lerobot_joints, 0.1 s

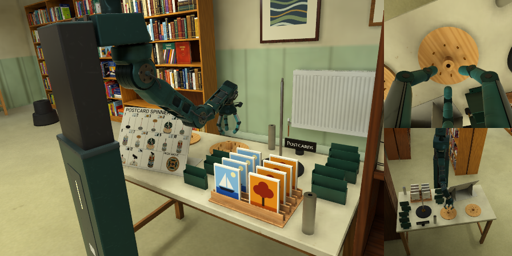R joints -9 44 68 28 -83 138, 632 134 833, -1 0 -100, -58 -81 1, 50, tips 0 -33 153, 29 17 153, -29 16 152. Torso joints 586. Base. Camera -364 -830 1333, 59 74 -32, 77 -64 -8
{"j1.pos": -8.5, "j2.pos": 44.1, "j3.pos": 67.9, "j4.pos": 27.6, "j5.pos": -83.1, "j6.pos": 138.0, "grip.pos": 34, "thumb_x.pos": 0.0, "thumb_y.pos": -33.3, "thumb_z.pos": 152.6, "index_x.pos": 29.0, "index_y.pos": 16.7, "index_z.pos": 152.5, "middle_x.pos": -28.5, "middle_y.pos": 16.5, "middle_z.pos": 152.1, "t1.pos": 585.7, "forward.pos": 0.0, "left.pos": 0.0, "turn_left.pos": 0.0}

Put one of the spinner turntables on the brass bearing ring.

{"j1.pos": -8.5, "j2.pos": 43.5, "j3.pos": 66.8, "j4.pos": 27.7, "j5.pos": -81.0, "j6.pos": 137.2, "grip.pos": 34, "thumb_x.pos": 0.0, "thumb_y.pos": -33.5, "thumb_z.pos": 153.0, "index_x.pos": 29.0, "index_y.pos": 16.7, "index_z.pos": 153.1, "middle_x.pos": -29.0, "middle_y.pos": 16.2, "middle_z.pos": 152.2, "t1.pos": 585.7, "forward.pos": 0.0, "left.pos": 0.0, "turn_left.pos": 0.0}
